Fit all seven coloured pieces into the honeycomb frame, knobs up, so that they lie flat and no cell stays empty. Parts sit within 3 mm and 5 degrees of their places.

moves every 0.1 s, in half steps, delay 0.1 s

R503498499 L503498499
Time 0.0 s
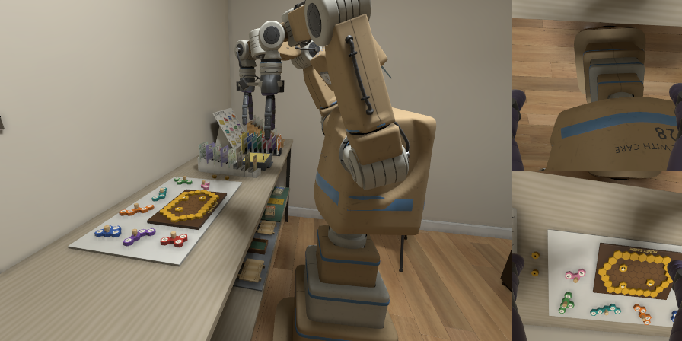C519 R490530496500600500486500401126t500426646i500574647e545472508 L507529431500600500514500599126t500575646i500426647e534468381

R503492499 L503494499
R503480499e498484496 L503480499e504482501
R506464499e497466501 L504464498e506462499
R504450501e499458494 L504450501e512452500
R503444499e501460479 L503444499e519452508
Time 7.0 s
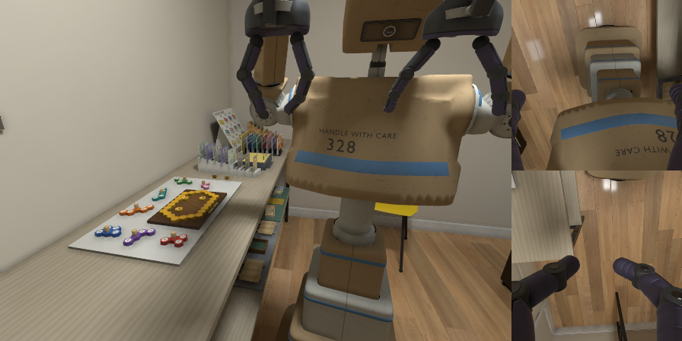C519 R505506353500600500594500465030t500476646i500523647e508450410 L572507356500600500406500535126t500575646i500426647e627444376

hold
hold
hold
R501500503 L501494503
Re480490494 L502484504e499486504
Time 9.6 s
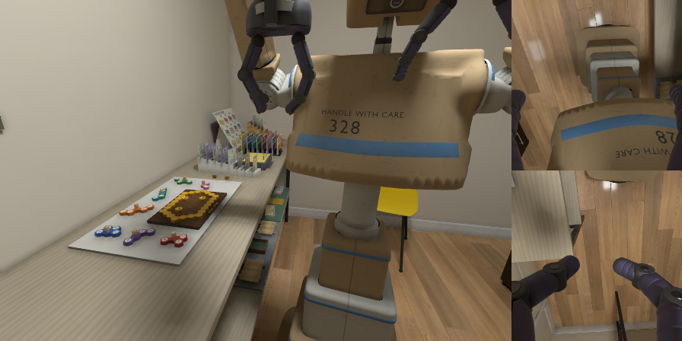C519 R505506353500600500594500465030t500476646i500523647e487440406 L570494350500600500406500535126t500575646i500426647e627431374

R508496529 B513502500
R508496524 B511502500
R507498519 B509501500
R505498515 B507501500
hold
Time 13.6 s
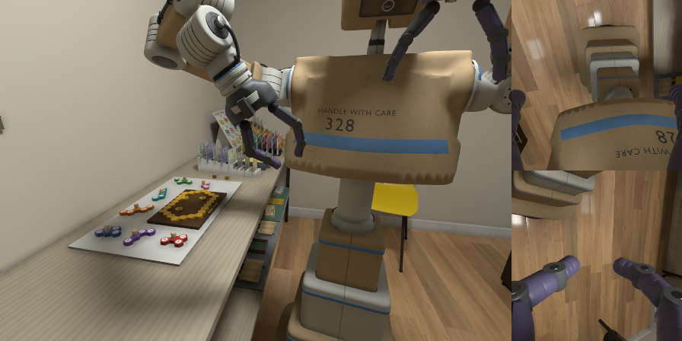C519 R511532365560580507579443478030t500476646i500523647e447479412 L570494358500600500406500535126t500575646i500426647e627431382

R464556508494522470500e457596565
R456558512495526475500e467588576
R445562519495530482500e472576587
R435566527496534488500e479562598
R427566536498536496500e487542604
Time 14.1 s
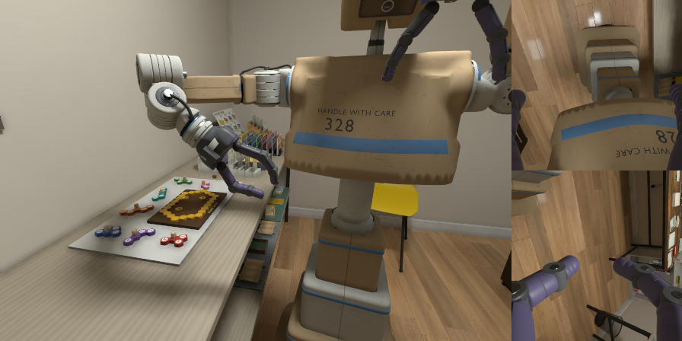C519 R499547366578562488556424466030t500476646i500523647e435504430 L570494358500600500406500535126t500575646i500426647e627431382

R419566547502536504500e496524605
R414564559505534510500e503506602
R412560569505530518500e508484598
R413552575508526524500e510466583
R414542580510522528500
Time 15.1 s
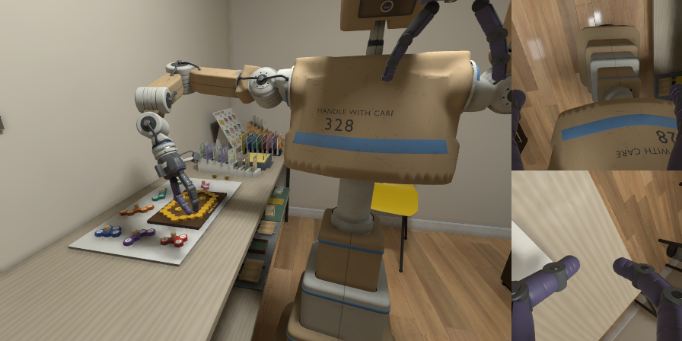C519 R453574400540585467557449436030t500476646i500523647e438491473 L570494358500600500406500535126t500575646i500426647e627431382

R453492550517490533500e514428478
R462490540518486528500e512434470
R470488531517484525500e511442462
R476488522516482523500e510450459
R483490515514482519500e511456454
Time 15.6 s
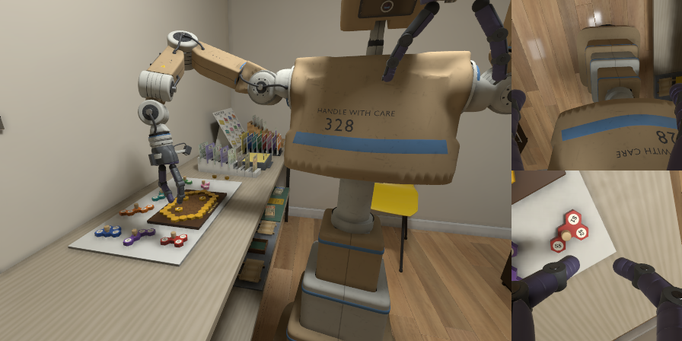C519 R439574413516597484574477437030t500476646i500523647e442472467 L570494358500600500406500535126t500575646i500426647e627431382

R491492511512484515500e511464454
R494494506512484515500e508470455
R498496503510484511500e505480463
R501496503507486507500
R501496503506490506500e505488474
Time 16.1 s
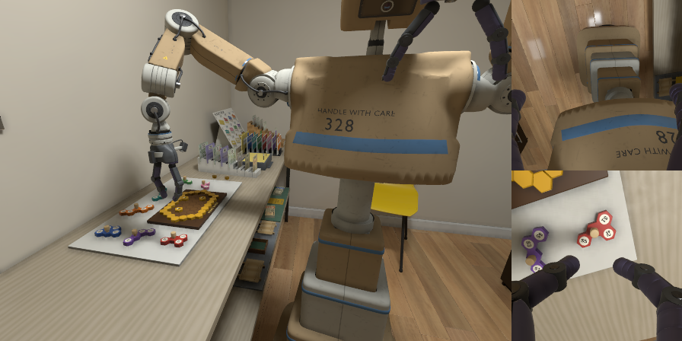C519 R436573415503600497585495448030t500476646i500523647e445463456 L570494358500600500406500535126t500575646i500426647e627431382

R502496501504494505500
hold
hold
hold
hold
hold
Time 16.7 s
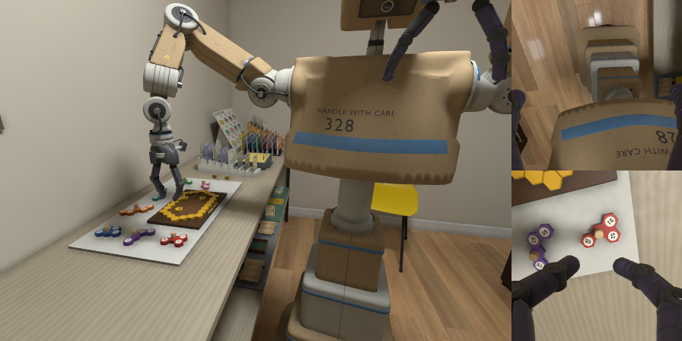C519 R435573415500600500588500452030t500476646i500523647e445461452 L570494358500600500406500535126t500575646i500426647e627431382

R504496501
hold
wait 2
R502502501e495514504 L503504502
R502516501e487542516 L503518502e497520501
R502532501e482566524 L503534502e499534502
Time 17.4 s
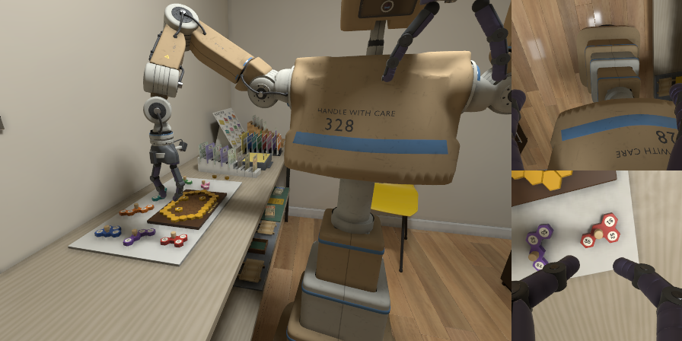C519 R435573415500600500588500452030t500476646i500523647e444465454 L570495358500600500406500535126t500575646i500426647e627433382

R503544502e481580521 L504546501e500542500
R504548501e482580517 L503548499e501544496
R504544501e484574513 L502544501e497542493
R502532501e490566515 L503534502e497540498
R502516501e496550514 L505518503e493532507
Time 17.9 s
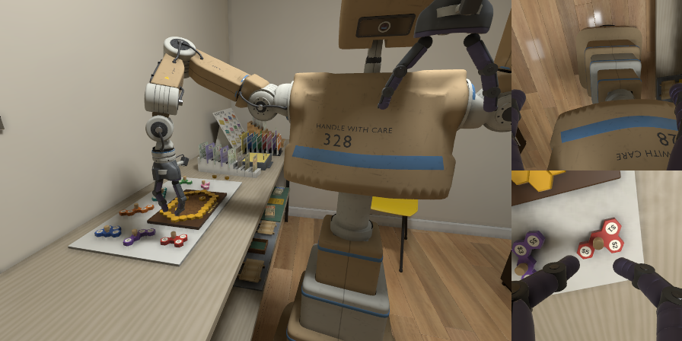C519 R435586415501600500588499452030t500476646i500523647e440485460 L570508358500600500406500535126t500575646i500426647e628444381

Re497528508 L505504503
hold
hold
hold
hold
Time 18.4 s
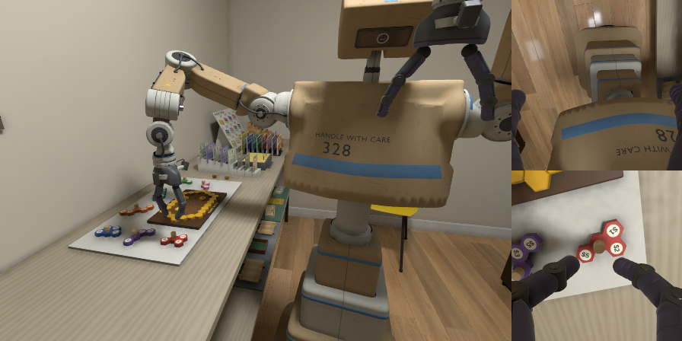C519 R435587415500600500588500452030t500476646i500523647e440488461 L570509358500600500406500535126t500575646i500426647e628446382

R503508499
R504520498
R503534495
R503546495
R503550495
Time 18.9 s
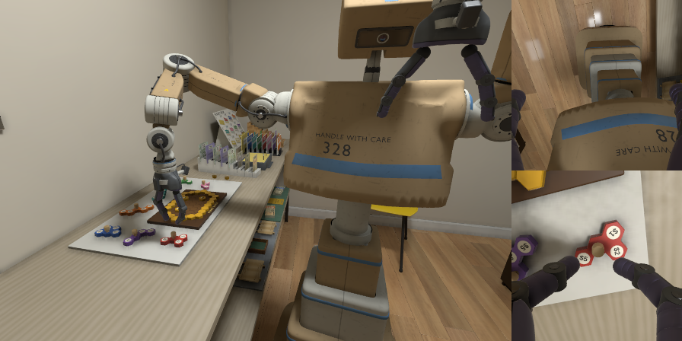C519 R435592414500600500588500452030t500476646i500523647e438491459 L570509358500600500406500535126t500575646i500426647e628446382

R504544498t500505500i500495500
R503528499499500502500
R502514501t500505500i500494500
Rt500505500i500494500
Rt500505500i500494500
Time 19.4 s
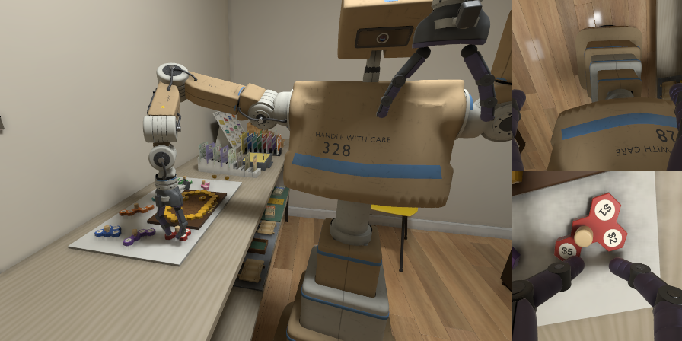C519 R436603413500600500588500452020t500481646i500518647e436497455 L570509358500600500406500535126t500575646i500426647e628446382

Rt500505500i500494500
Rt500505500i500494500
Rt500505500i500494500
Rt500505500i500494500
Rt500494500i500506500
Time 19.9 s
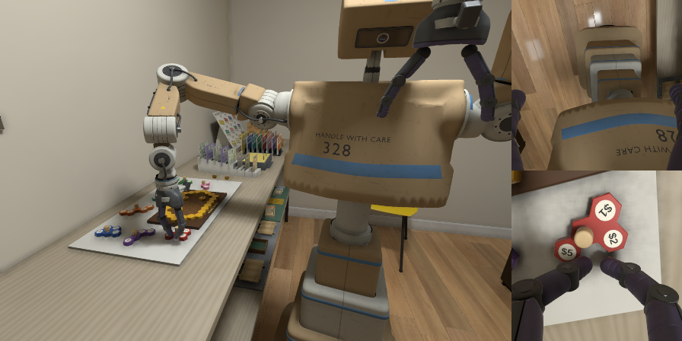C519 R436603413500600500588500452005t500489646i500510647e436498455 L570509358500600500406500535126t500575646i500426647e628446382

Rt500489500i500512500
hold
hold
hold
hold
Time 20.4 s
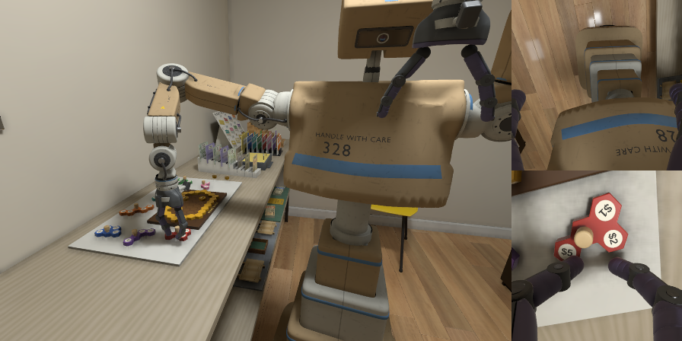C519 R436603413500600500588500452023t500480646i500519647e436498455 L570509358500600500406500535126t500575646i500426647e628446382

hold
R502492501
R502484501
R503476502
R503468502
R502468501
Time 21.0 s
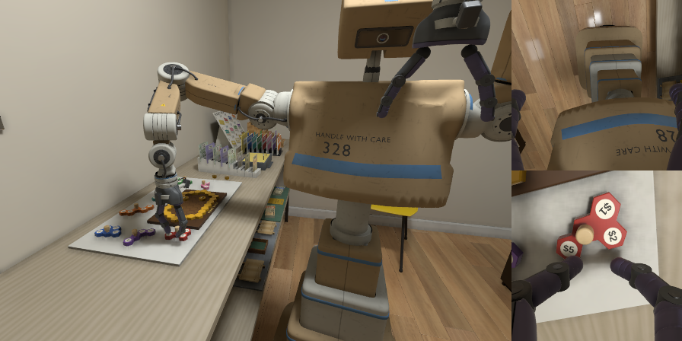C519 R436600413500600500588500452024t500479646i500520647e436496456 L570509358500600500406500535126t500575646i500426647e628446382

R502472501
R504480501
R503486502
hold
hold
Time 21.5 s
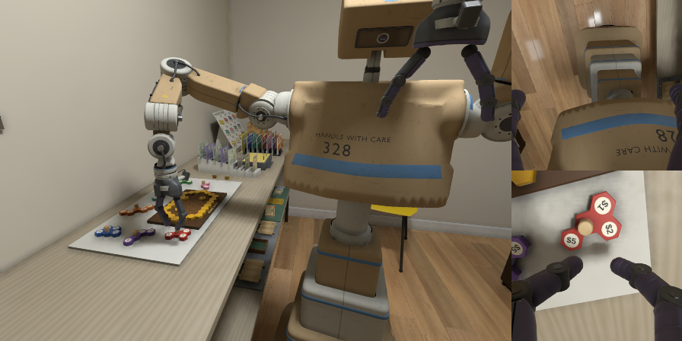C519 R436594413500600500588500452024t500479646i500520647e437493458 L570509358500600500406500535126t500575646i500426647e628446382

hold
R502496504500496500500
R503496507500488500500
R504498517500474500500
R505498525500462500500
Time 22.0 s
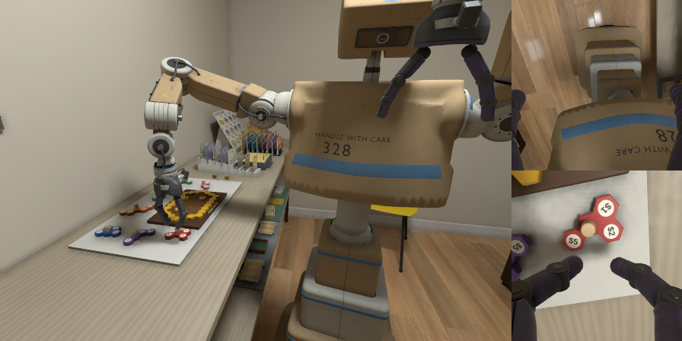C519 R436594414500600500591500458024t500479646i500520647e438493458 L570509358500600500406500535126t500575646i500426647e628446382

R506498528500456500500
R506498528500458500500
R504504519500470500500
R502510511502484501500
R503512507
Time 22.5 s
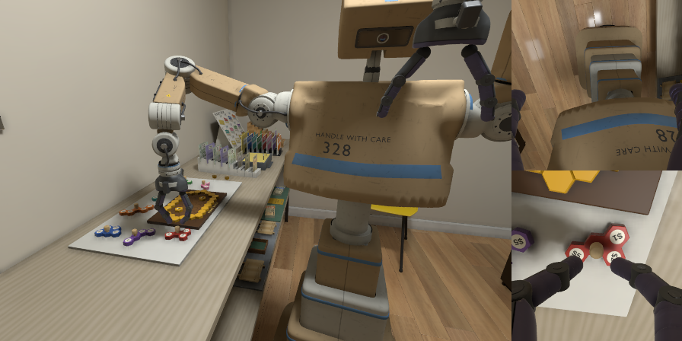C519 R436596420500600500600500491024t500479646i500520647e439491463 L570509358500600500406500535126t500575646i500426647e628446382

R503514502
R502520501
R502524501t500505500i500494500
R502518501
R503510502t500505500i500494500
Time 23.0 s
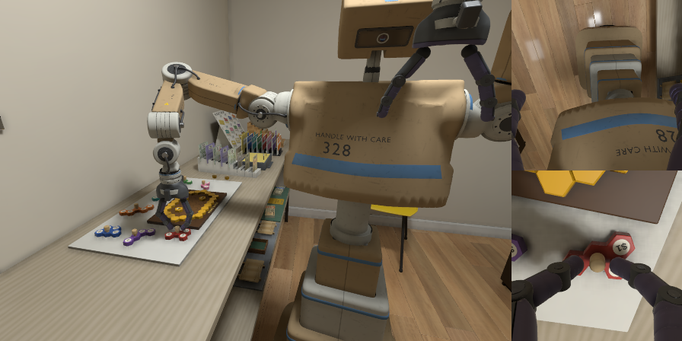C519 R436602421500600501600500492020t500482646i500518647e437496462 L570509358500600500406500535126t500575646i500426647e628446382

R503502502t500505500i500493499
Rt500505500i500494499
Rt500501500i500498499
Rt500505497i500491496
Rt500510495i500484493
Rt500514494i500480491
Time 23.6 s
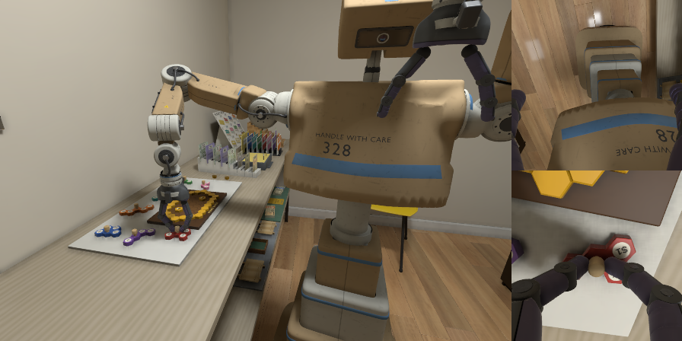C519 R436603421500600501600500492011t500485646i500513647e437498462 L570509358500600500406500535126t500575646i500426647e628446382

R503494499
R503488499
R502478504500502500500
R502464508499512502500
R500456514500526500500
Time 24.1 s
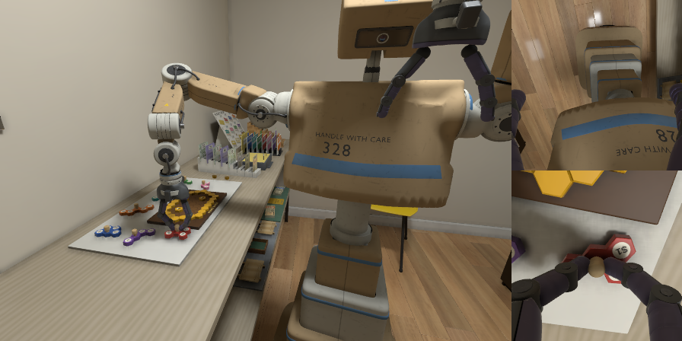C519 R436601421500600501600500492009t500487646i500512646e437496463 L570509358500600500406500535126t500575646i500426647e628446382

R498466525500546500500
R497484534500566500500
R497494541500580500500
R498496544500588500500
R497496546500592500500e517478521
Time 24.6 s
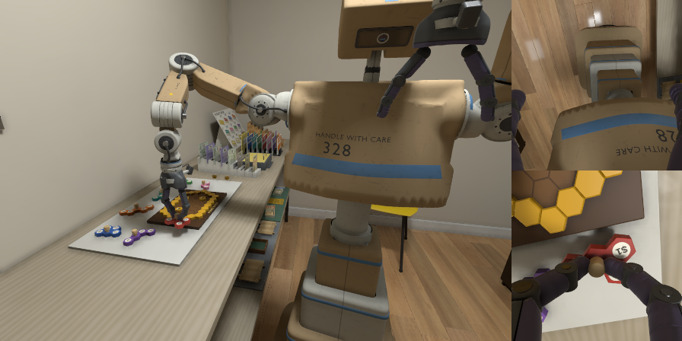C519 R435595429500600500579500439009t500487646i500512646e443488470 L570509358500600500406500535126t500575646i500426647e628446382

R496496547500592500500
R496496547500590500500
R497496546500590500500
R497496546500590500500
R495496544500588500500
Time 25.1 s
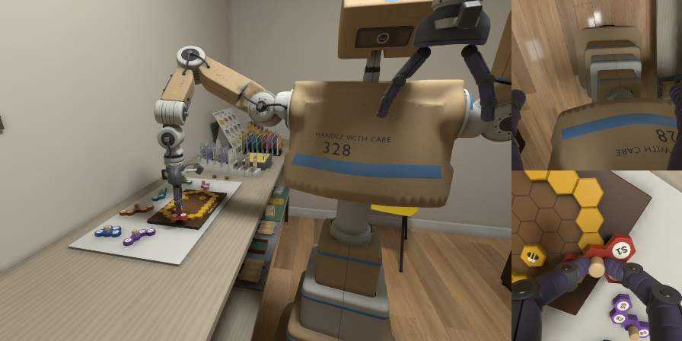C519 R434595440500600500513500401009t500487646i500512646e447484475 L570509358500600500406500535126t500575646i500426647e628446382

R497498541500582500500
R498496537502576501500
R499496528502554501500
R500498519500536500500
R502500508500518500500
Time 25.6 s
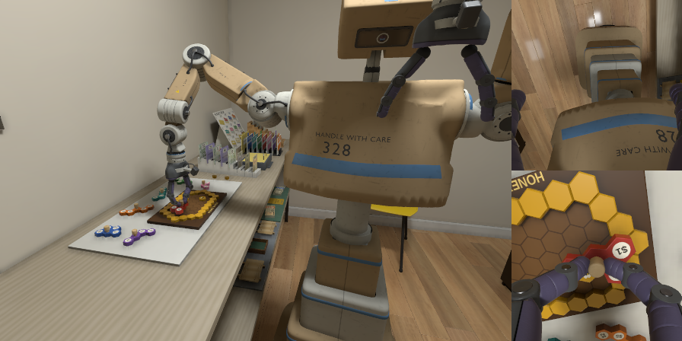C519 R432595451500600500443500418009t500487646i500512646e451481481 L570509358500600500406500535126t500575646i500426647e628446382

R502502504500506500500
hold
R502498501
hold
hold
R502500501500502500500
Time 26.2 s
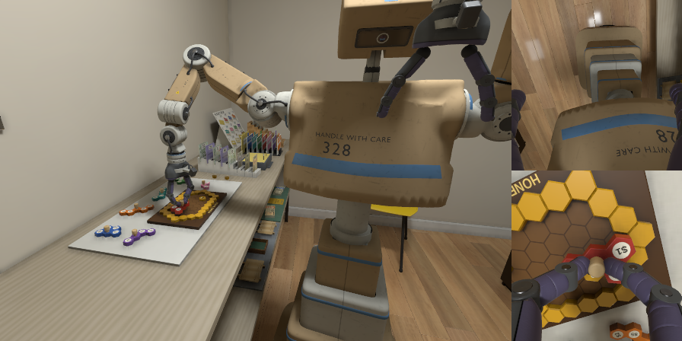C519 R432595451500600500439500421009t500487646i500512646e451482481 L570509358500600500406500535126t500575646i500426647e628446382

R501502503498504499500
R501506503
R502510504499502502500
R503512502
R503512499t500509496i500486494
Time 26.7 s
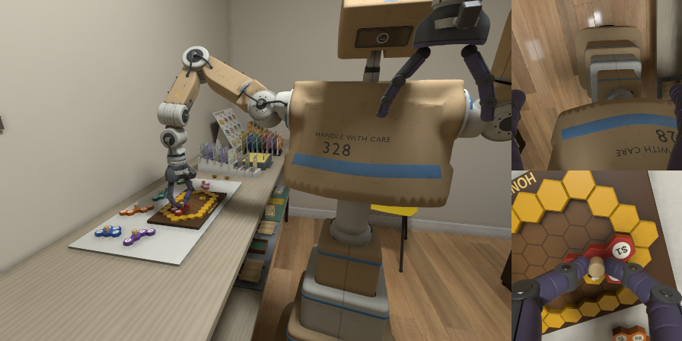C519 R432598452500600499437500422009t500487646i500512646e450483481 L570509358500600500406500535126t500575646i500426647e628446382

Rt500503499i500495499
R502502501t500499500i500501500
R503500502500500500500t500497500i500503500
Rt500495500i500505500
Rt500494500i500507500
